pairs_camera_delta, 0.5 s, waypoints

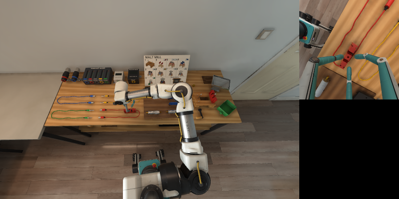R -177 70 966, 0 47 88, -7 -88 47, 39, tips 0 -26 200, 22 13 199, -23 13 199. Base. Camera 979, 0 -47 -88

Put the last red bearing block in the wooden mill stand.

position x=+1 y=+18 z=+36 rotation rx=+0.1 ry=+0.2 rz=-0.1 grip=+1 thumb thumb_x=+0 thumb_y=+0 thumb_z=+0 index index_x=+0 index_y=+0 index_z=+0 middle middle_x=+0 middle_y=+0 middle_z=+0 | base forward=+0 left=+0 turn_left=+0.0
